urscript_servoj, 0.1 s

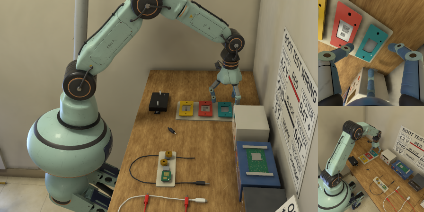R joints -9 27 88 -2 55 14, 516 82 62, -1 0 -100, 100 -8 -1, 89, tips 0 -53 147, 45 26 147, -45 26 147. Torso joints 165. Camera 324 -1143 811, -6 85 -53, 100 4 -4
servoj([-0.1555, 0.4656, 1.5339, -0.0374, 0.9584, 0.2513])
rq_move(96)
set_thumb([0.000, -0.053, 0.147])
set_index([0.045, 0.026, 0.147])
set_middle([-0.045, 0.026, 0.147])
set_torso([0.165])

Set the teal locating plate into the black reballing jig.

servoj([-0.1591, 0.4724, 1.5343, -0.0438, 0.9357, 0.2519])
rq_move(95)
set_thumb([0.000, -0.052, 0.147])
set_index([0.045, 0.027, 0.147])
set_middle([-0.045, 0.027, 0.147])
